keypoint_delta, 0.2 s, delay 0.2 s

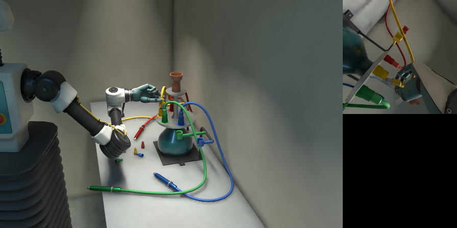R -41 648 1465, 90 2 -43, 43 0 90, 11, tips 14 35 123, 25 61 125, 6 60 124, -10 42 56, -22 41 51. Base. Camera 922, 0 44 90, 100 -1 0

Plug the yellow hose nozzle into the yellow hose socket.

R495508501505500510495499491t505524490i497487496m499489495r500500500l501500500 B500500500
